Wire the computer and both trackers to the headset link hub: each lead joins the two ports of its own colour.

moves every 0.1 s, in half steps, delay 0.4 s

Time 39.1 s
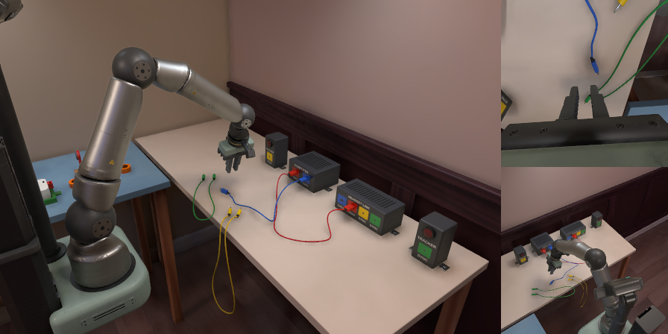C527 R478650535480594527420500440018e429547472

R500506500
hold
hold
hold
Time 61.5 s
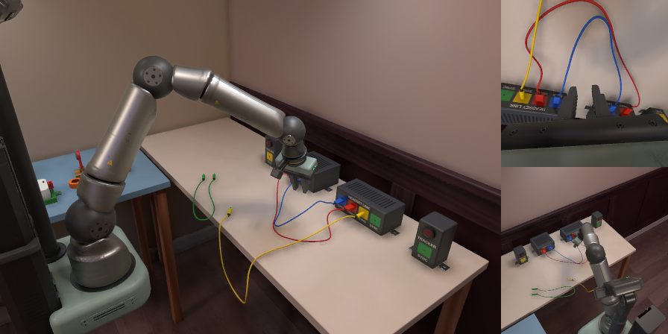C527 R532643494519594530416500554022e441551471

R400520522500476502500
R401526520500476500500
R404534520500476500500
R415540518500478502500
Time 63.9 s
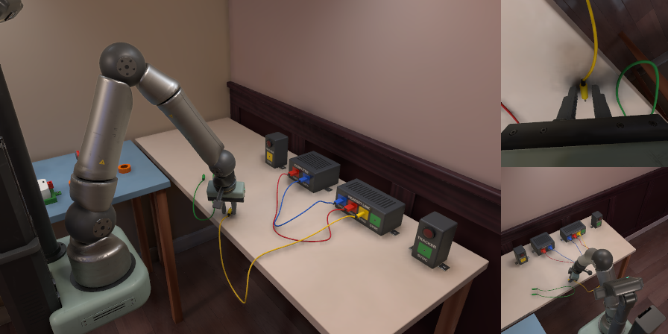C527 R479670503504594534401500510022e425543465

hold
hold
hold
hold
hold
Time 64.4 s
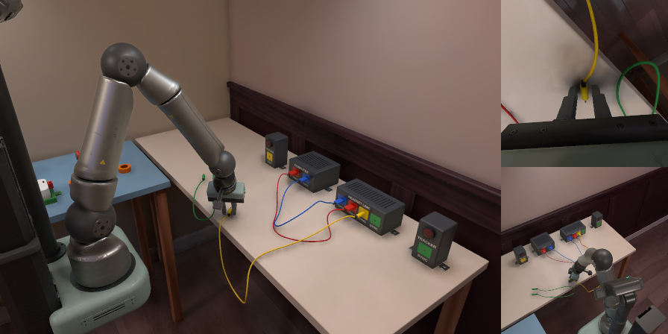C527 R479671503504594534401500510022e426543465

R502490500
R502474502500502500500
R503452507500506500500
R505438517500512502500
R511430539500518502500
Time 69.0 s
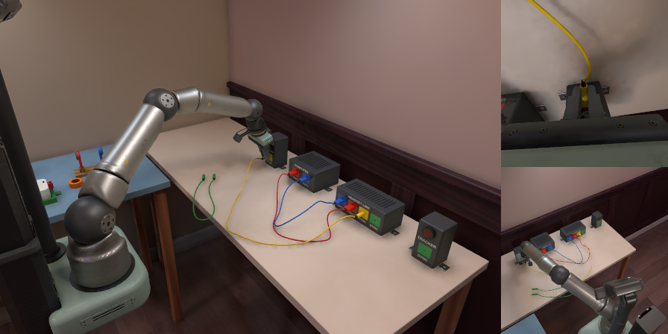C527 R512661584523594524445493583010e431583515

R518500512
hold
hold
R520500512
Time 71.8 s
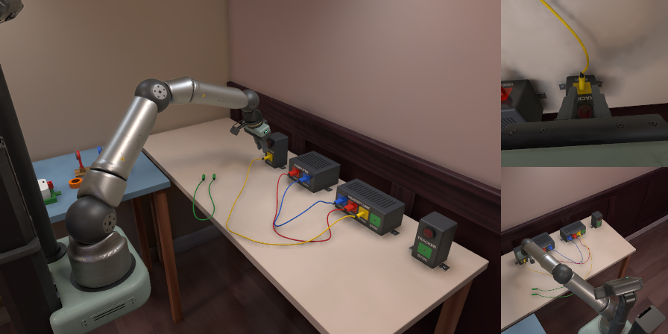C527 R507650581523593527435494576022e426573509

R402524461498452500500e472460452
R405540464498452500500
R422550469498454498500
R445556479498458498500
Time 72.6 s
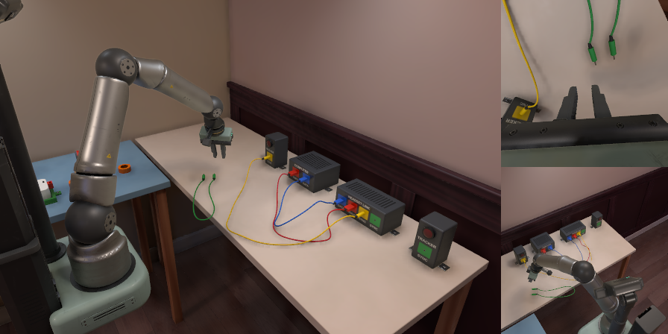C527 R467650566504594535401498517022e414549486

hold
hold
R502512498
R503524496
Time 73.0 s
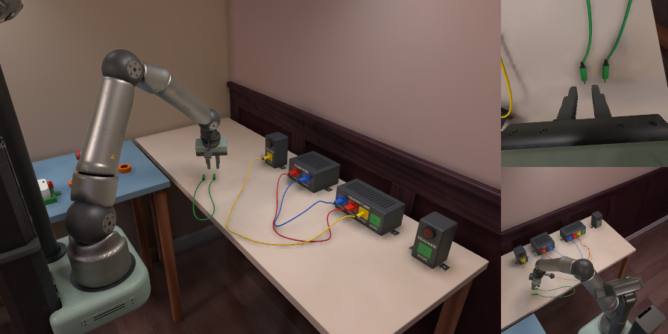C527 R461660563498594534400500494022e417551487

R501530496
R499532496
R500528498
R502522498
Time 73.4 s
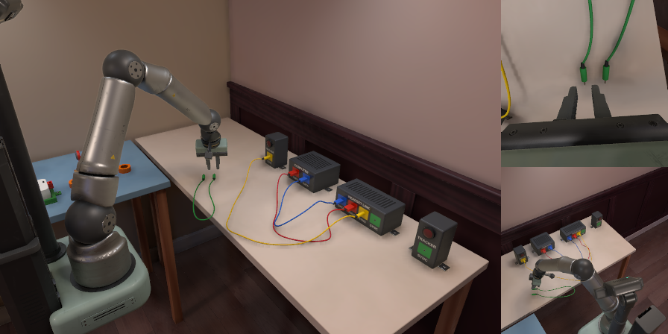C527 R461662563498594534400500492022e418551487

R500516500
R498512502
R500506500
hold
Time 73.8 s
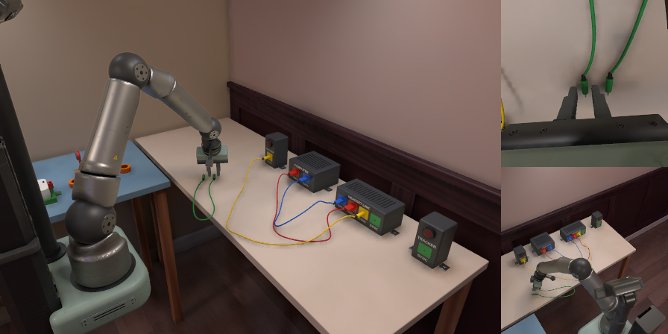C527 R461668562498594534400500492022e420553489

hold
R500502500500500500478
hold
hold
hold
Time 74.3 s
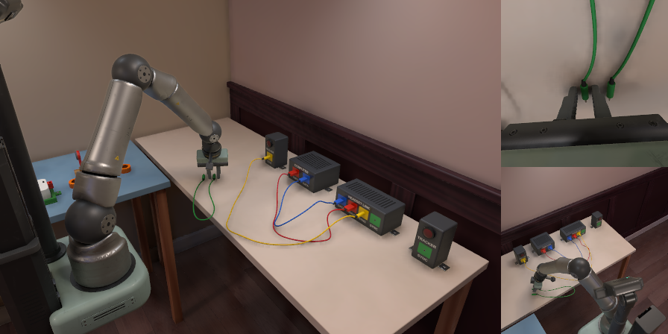C527 R461671562498594534400500492022e421554490

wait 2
R502490500
R504474499500502500500
R510454492500504500500
R522440482500508500500
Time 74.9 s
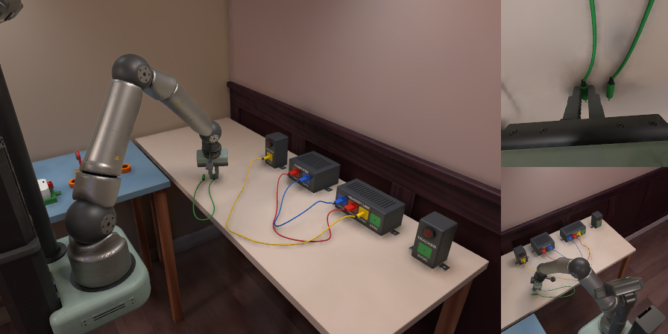C527 R461671562497594534400500492010e421554490

R543438465500514500500
R563444449500518502500e494480466
R573454439500520502500
R575464437500520500500
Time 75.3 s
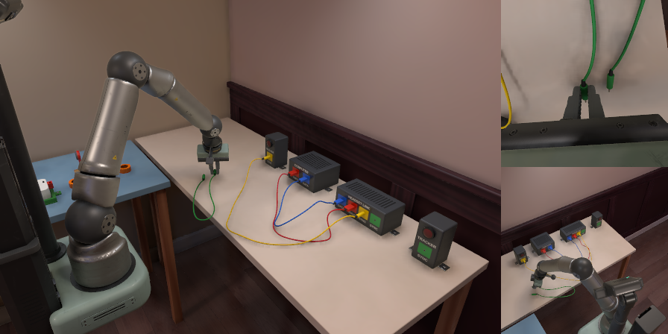C527 R463663561498594534400500495010e420552488

R580472434500520498500
R580476432500520500500
R580482432500520500500
R580486432500520500500
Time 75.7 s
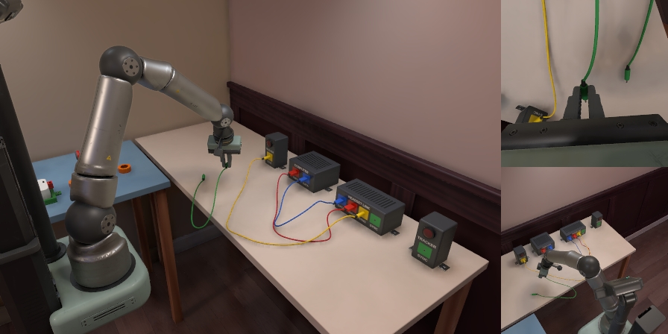C527 R477652550502594535400499509010e419547480

R580488432498520500500
R581492430498520500500e525506499
R581494430500520500500e529510499
R581496430500520498500e533512496
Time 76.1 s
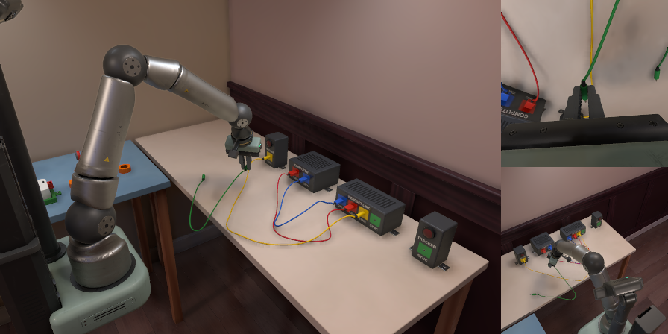C527 R495647534508594534403500524010e423546475

R581498430500520498500e537514497
R579500429500520500500e541516500
R581502430500520500500
R581504430500520498500
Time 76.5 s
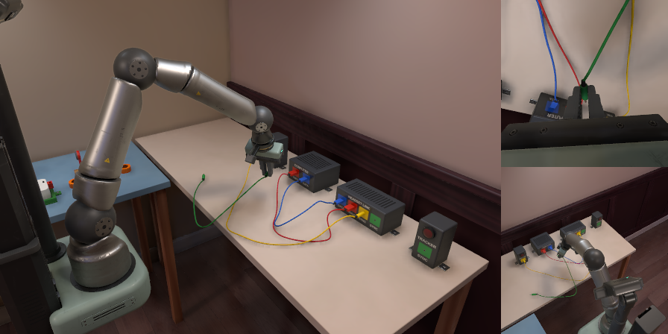C527 R513645519513594532408500539010e429547473

R581508430500520498500
R581510430500520500500
R580512432500520500500
R580514434500520498500e558540497
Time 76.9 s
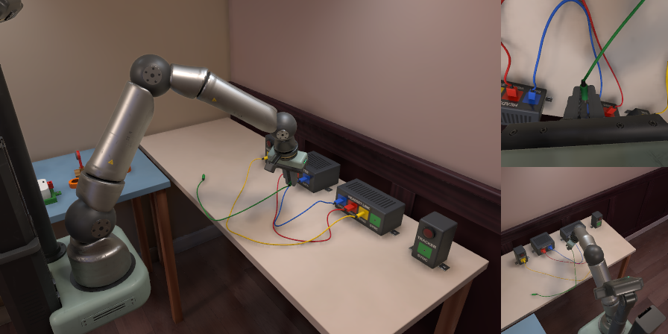C527 R531645503518594530415500553010e438551473

R584518435500520498500
R583524438500520500500
R585530441500520498500
R583534451500520498500
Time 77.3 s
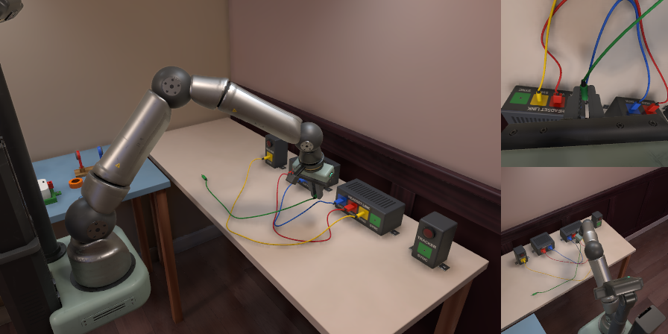C527 R549647488522594527424500565010e451558471

R573536467500518498500
R558536483500516498500
R537530497500512500500
R522520502500508500500
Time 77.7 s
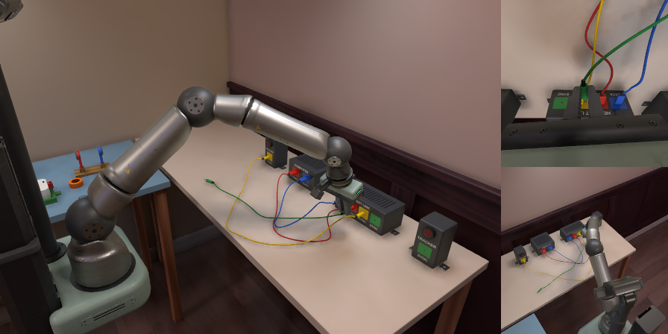C527 R568653474526594523435500576010e465569469

R511510504
hold
hold
hold
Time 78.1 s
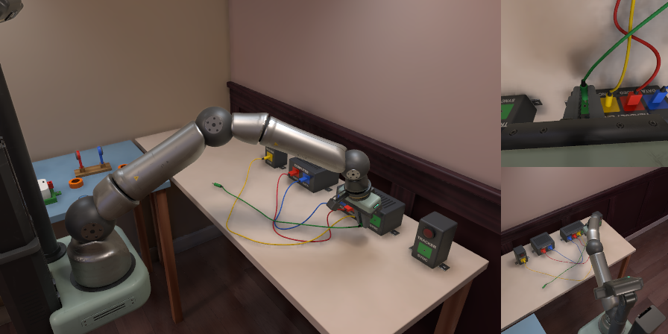C527 R580661471529594520444500583010e475582467

hold
R505500505500502500500
R511500508
R511500508
R511500504
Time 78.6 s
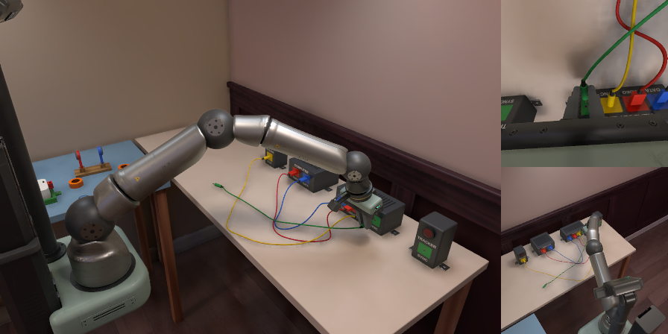C527 R580661472529594520444500583010e476583467

R511500506
R511500506
R511500506
R513500509
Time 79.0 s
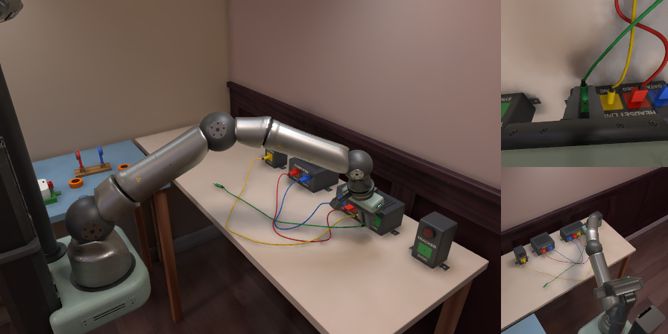C527 R582661473529594520445500583010e477585468

R513500509
R513500509
R512500510
R514500511
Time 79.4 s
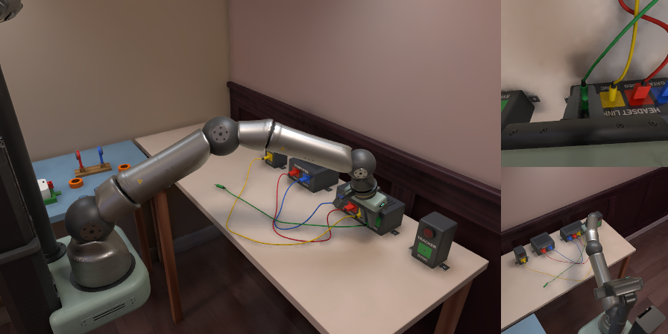C527 R584661474529594519445500583010e479588467

hold
hold
R516500511
R522500514
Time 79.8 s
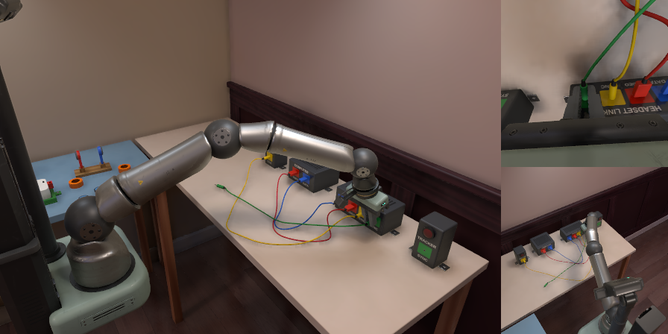C527 R585661475528594519445499583010e480590467

R522500514
R518500514501500496500
R516500511501500494500
R518502512504500491500
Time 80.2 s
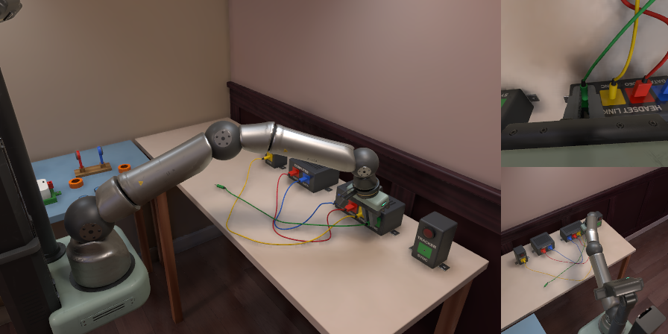C527 R585661475527594519445499583010e480591467

hold
R518500514501502494500
hold
hold
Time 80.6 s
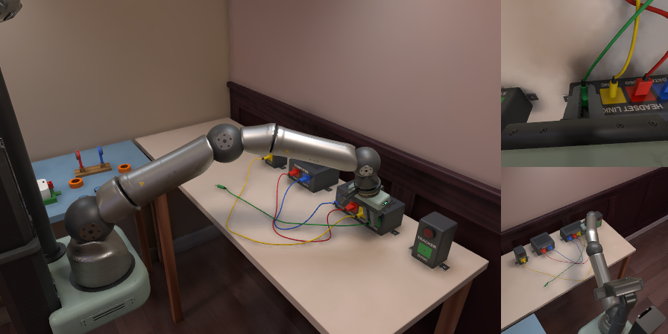C527 R586661475527595519445499583010e481593466

R518500514503500494500
R520500514
hold
R518500514
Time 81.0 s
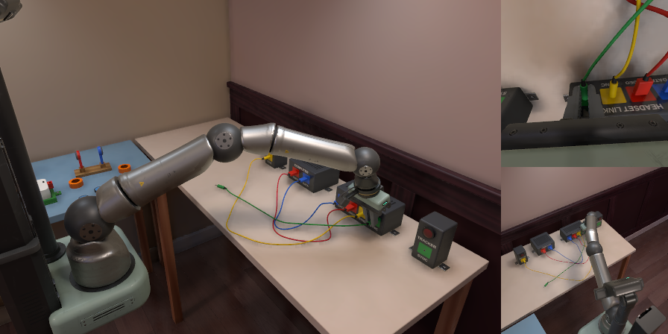C527 R586661475527595518445500583010e481592466

R513500509
R507500505
R502500502
R498500500e490488510
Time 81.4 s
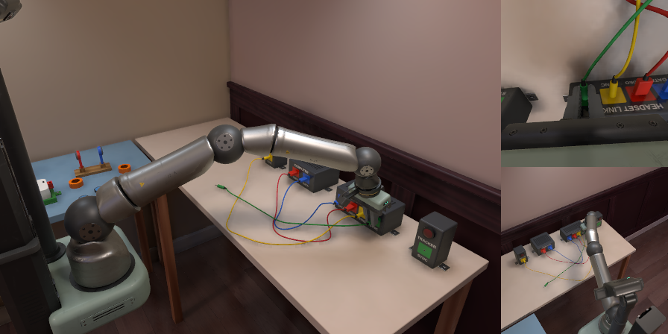C527 R586661475526595518444499583010e482593466

hold
hold
R498500500
hold
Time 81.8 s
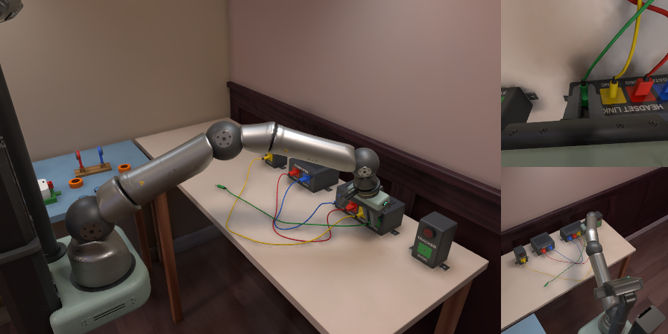C527 R586661475528594519445500583010e481591467

R498500500500500500512
hold
hold
hold
R498498500
